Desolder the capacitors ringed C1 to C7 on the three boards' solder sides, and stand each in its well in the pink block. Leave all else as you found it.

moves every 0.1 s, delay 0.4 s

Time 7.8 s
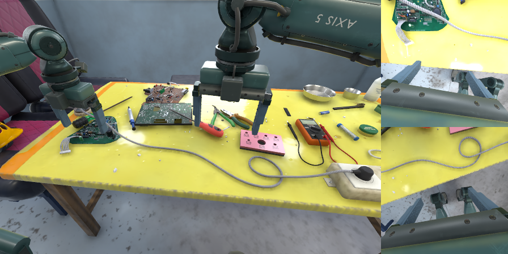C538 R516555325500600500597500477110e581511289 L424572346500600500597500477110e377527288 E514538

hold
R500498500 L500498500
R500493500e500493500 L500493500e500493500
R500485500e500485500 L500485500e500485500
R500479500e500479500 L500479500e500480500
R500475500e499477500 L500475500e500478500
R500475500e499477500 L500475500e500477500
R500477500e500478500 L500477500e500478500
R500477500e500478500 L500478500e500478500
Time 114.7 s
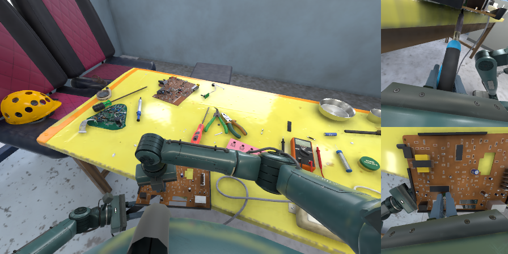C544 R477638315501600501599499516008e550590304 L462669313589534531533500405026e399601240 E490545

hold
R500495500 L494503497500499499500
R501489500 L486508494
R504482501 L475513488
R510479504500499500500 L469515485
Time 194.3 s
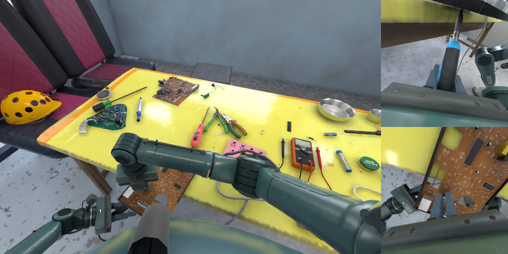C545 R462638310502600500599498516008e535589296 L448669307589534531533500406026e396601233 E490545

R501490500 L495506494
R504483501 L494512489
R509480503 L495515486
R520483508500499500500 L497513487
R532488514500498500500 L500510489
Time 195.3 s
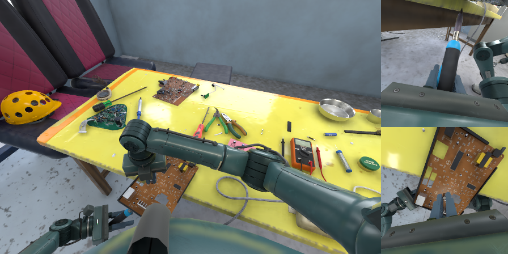C544 R473626320501600501598499518008e548585306 L446674305589534531533500406026e400601236 E490545

R550499522500497500500
R550499521500497500500
R550500520500498500500
R550500520500498500500
R550499521500497499500
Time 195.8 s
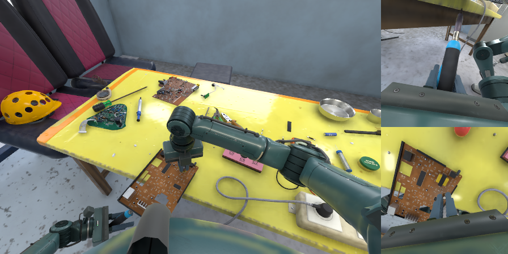C544 R497626330501600501597499522008e567583307 L446674305589534531533500406026e400601236 E490545

R549499521500497499500
R550499521
R550499521501498500500
R549500521501497500500e525484491
R548500521
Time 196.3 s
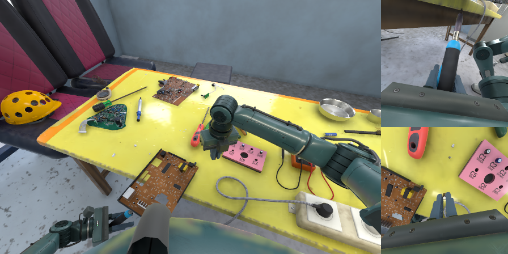C544 R525625341501600500596499528008e588578303 L446674305589534531533500406026e400601236 E490545

R544499518500498500500
R532499513
R521499509501499499500
R510500505
hold
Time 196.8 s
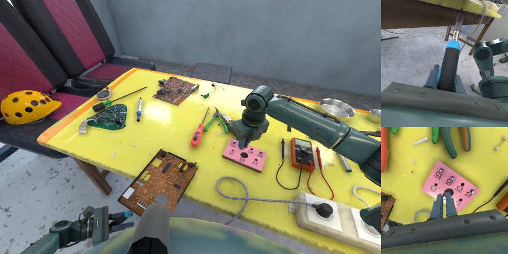C544 R551625352501600500595499531008e602571298 L446674305589534531533500406026e400601236 E490545

R500500500500500500500
hold
hold
hold
hold
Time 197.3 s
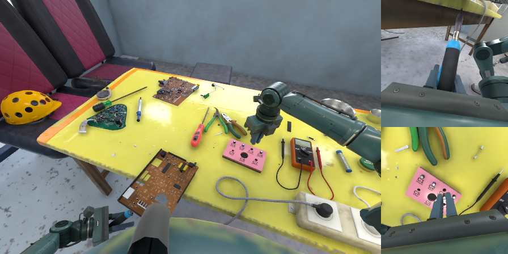C544 R562625357502600501594498533008e605569296 L446674305589534531533500406026e400601236 E490545

hold
hold
hold
hold
R500503500
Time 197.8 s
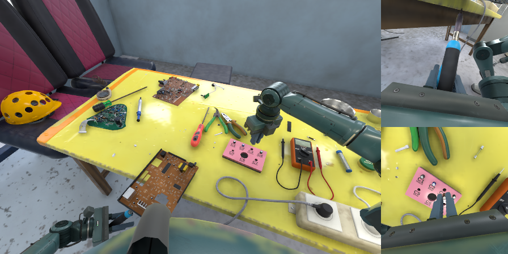C544 R561625357502600501594498533008e605569296 L446674305589534531533500406026e400601236 E490545

R500506500
R500510499
R500513499
R501513500
R500511500
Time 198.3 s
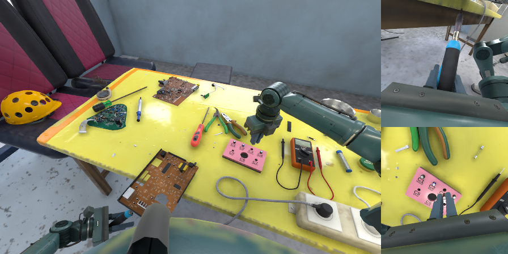C544 R561626357502600501594498533008e605569296 L446674305589534531533500406026e400601236 E490545

R500507500
R500504500
hold
hold
hold
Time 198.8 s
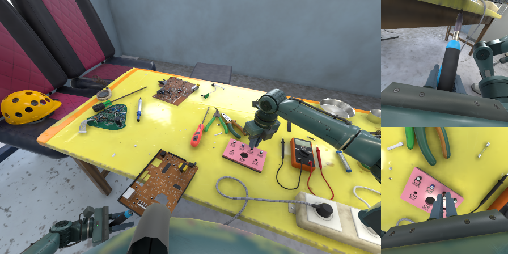C545 R561634351502600501594498533008e604573289 L446676300589534531533500406026e399603231 E490545

hold
R500501499
R500502499
R500503500
R500503500
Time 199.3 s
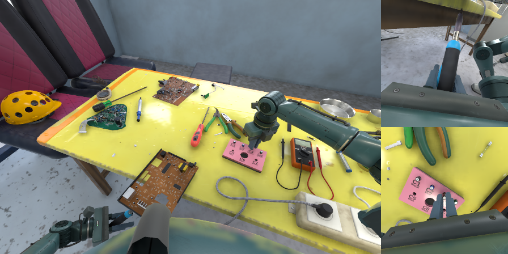C544 R562633356502600501594498533008e604571295 L446674305589534531533500406026e400601236 E490545

R500503500
R500503500
R500503500
R500503500
R500503500
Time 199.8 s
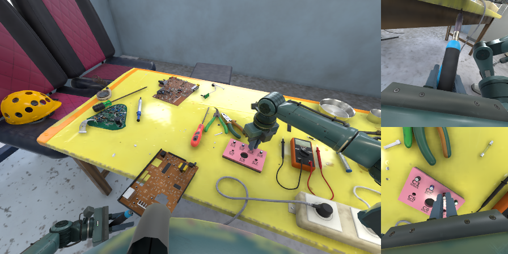C544 R561634356502600501594498533008e604572295 L446674305589534531533500406026e400601236 E490545

R500502500
R500500500
hold
hold
hold
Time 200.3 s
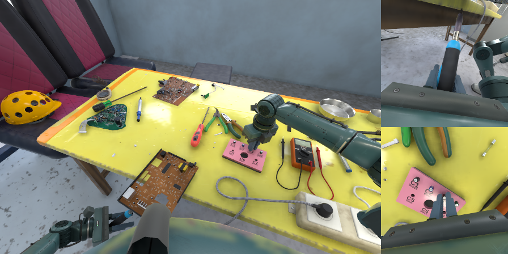C544 R561635356502600501594498533008e604572295 L446674305589534531533500406026e400601236 E490545

hold
hold
R500500500500500500511
hold
hold
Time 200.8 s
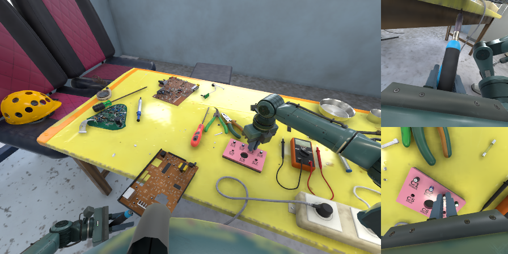C544 R561635356502600501594498533008e604572295 L446674305589534531533500406026e400601236 E490545

hold
hold
R500496500
R500492500
R497486499500501500500
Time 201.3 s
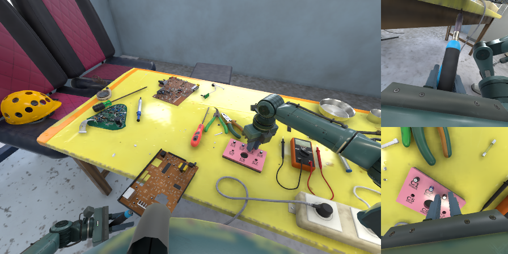C544 R561635356502600501594498533019e604572295 L446674305589534531533500406026e400601236 E490545

R492481497499503500525
R480483494499507501500
R467489491500511501500
R458495488500514500500
R453498486499517500500
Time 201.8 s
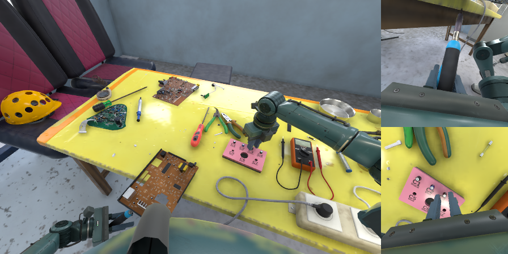C544 R561632356502600501594498533019e604571295 L446674305589534531533500406026e400601236 E490545

R450500485499518501500
R449501485499518501500
R449501485499518501500
R449500485499518501500
R449500484499518500500
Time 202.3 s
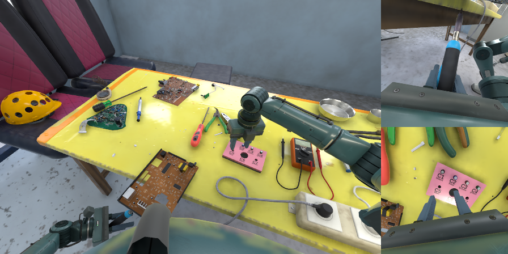C544 R543626351501600500599499511044e597575300 L446674305589534531533500406026e400601236 E490545

R449500485500518500500e462509507
R452500486500517501500
R455500487500516501500
R466501490499512501500
R477500493500508501500
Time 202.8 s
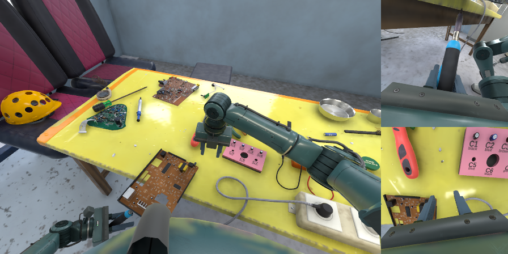C544 R515626343501600499597499478044e578583304 L446674305589534531533500406026e400601236 E490545

R488500497500505500500
hold
R500500500
hold
hold
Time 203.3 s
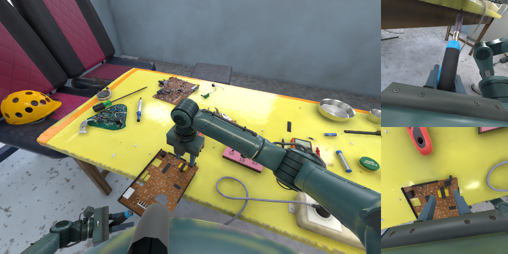C544 R494627336500600500588500453044e560586305 L446674305589534531533500406026e400601236 E490545

hold
hold
hold
hold
R500503500
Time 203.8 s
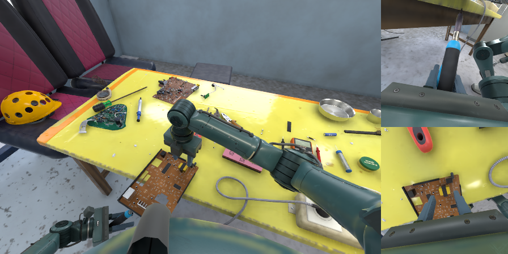C544 R494627336500600500588500452044e560586305 L446674305589534531533500406026e400601236 E490545

R499507500
R499512499
R499515499500500499500
R500517499
R499516499
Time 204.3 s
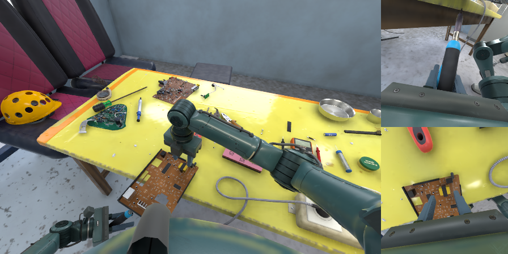C544 R494628336500600500588500452044e560587305 L446674305589534531533500406026e400601236 E490545

R500513500
R500510500
R500507500
R500504500
hold
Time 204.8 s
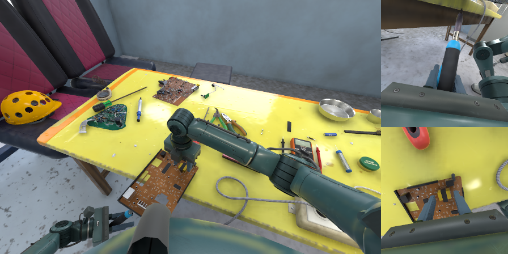C544 R493636336501600499588499452044e559589303 L446674305589534531533500406026e400601236 E490545

R500501500
R500500500500499500460
R500500500500499500460
R500500500500500500460
R500500500500500500467
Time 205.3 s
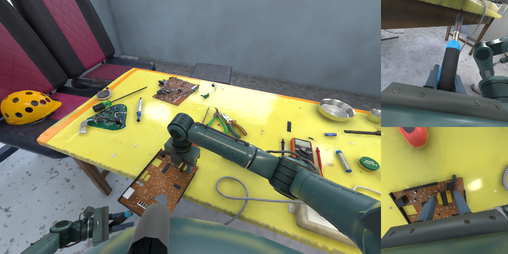C544 R493638336501600499588499452044e559590303 L446674305589534531533500406026e400601236 E490545

hold
hold
hold
hold
hold
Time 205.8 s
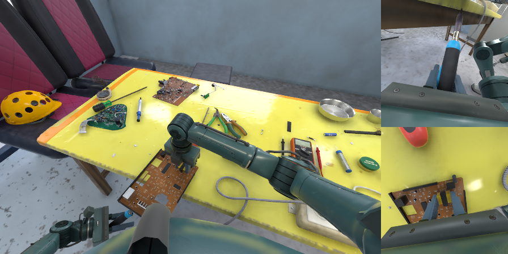C544 R493638336501600499588499453030e559590303 L446674305589534531533500406026e400601236 E490545

hold
hold
hold
hold
R500495500
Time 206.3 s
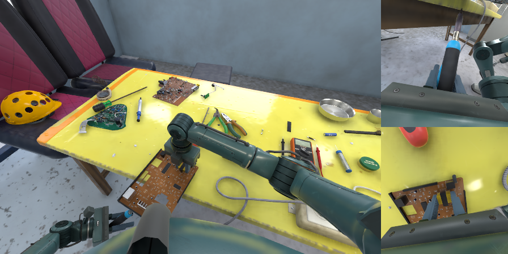C544 R493638336501600499588499453029e559590303 L446674305589534531533500406026e400601236 E490545

R501489500
R501479500
R503473501
R512472502500496501500e513490508
R524477502499491501500e524490506
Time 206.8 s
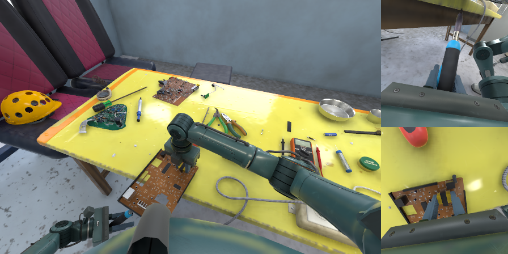C545 R493640331502600500588498452029e559591297 L446676300589534531533500406026e399603231 E490545

R538484504499487501500e535490502
R547488506500484500500
R552490507500482500500 L498497500499501502500
R553491507499482500500 L496494499499501505500
R555491507500482501500 L492489498498502510500
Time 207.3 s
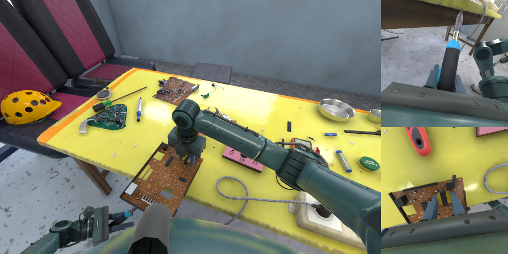C544 R499626337501600500591499459029e565585306 L446674305589534531533500406026e400601236 E490545

R555491507500482501500 L490484497496504514500
R554491507500482500500 L488478498496504517500
R553491507500482500500 L488476498496504517500
R554491506500481500500 L488475498495504517500
R554491506499481500500 L489474498495504518500
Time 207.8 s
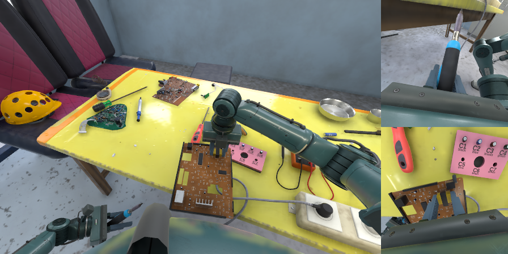C545 R526623335501600500600499491029e588581296 L444674299587541528531500405026e394600229 E490545

R554491507499482500500 L490474499495505518500
R555491507500482500500 L491473500495504517500
R554491507500482500500 L496473500495502516500
R554491507500482499500 L503473500495498515500e492481512
R554491507499482499500 L512474501494493512500e496488512
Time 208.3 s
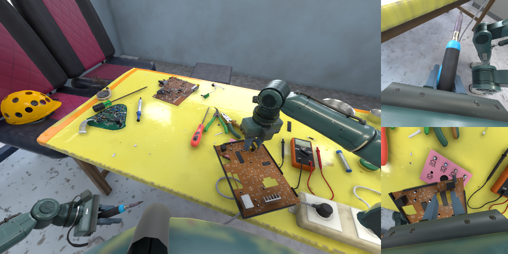C545 R558618339500600500595500530029e611568284 L437660298568572517522502403026e376579230 E490545

R554491506499482499500 L521475501494488508500
R552491506500482500500 L529476501495484506500
R547491506500484500500 L533476501495482506500
R536493504499488499500 L534475502495482505500
R523496502499492499500 L535475503495482505500
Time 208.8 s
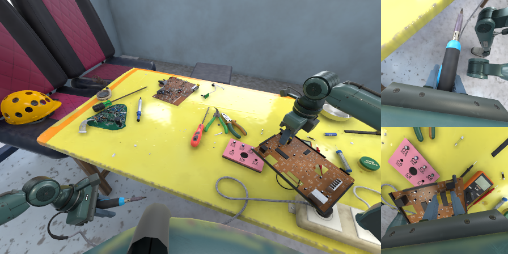C545 R585614342500600500581500558029e620559276 L438647298548587510523499403026e372571234 E490545

R510498501 L537475503495482505500
R503498500 L538475503495482505500
L540475504495482505500
L541475505495482505500
R500500500499500499500 L542475506495482505500
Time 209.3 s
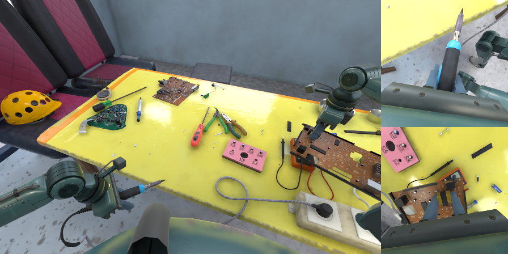C545 R606610345500600499563501577029e624554272 L455633299534593515553494415026e378577244 E490545

L543475506495482505500
R500499499 L544475508495482505500e554494544
L545475509495483505500e551477547
L543476509496484505500e546464544
L540478509496484504500e542460537
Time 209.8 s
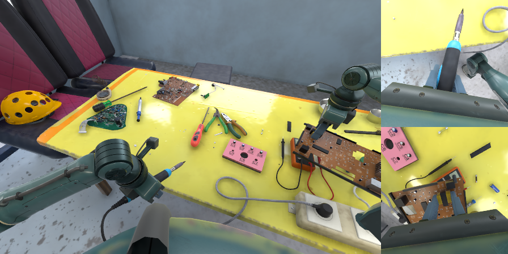C545 R607610345500600499563500578029e624554272 L479618302518597515580494441026e405586271 E490545

L530483508497488502500e531466525
L520489505498492501500e520475515
L510494502e509488506
L503498501e503496502
hold
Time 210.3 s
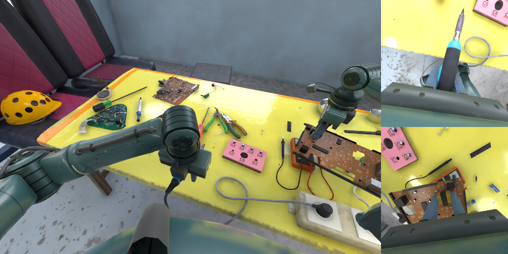C545 R607610345500600499563500578029e624554272 L502606307504599510595500468026e429569292 E490545

hold
hold
hold
B501501500
B502503501
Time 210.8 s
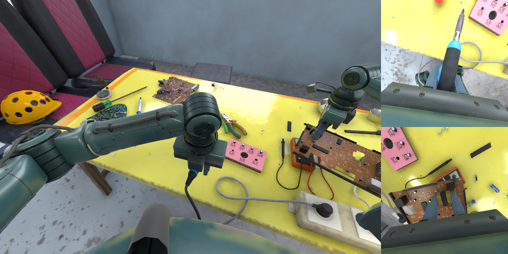C544 R609610350500600499563500578029e625554277 L507604313503600509596500473026e432565299 E490545

L500500500499499500500 B505506502
B507509503
L500499500500500500500 B510512504
B512516505
B515519506
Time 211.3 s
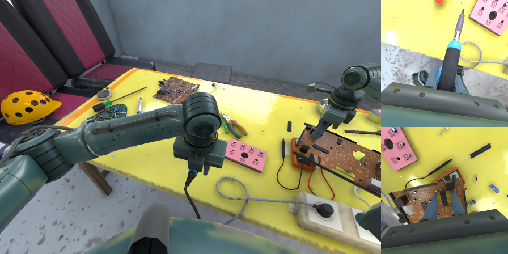C544 R608610350500600499563500578029e625554277 L507604313503600509596500473026e432566299 E490545

L499500500 B517521507
B519524508
B521527508
B522529509
B524531510
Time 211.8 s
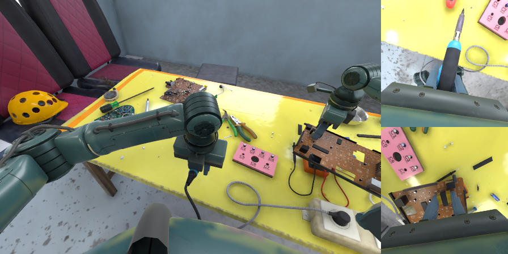C545 R603612349500600499563500578029e618555277 L501605311502600509596500473026e425567298 E490545

B525533511
B527534511
B528536511
B529537512
B530539513
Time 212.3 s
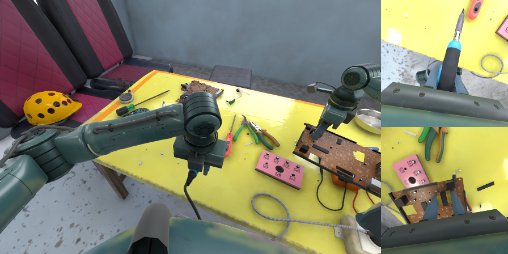C545 R601614349500600499562500578029e616558278 L499608311502600509597500474026e423570297 E490545

B531539513
B531539512
B531540512
B530540513
B530539513
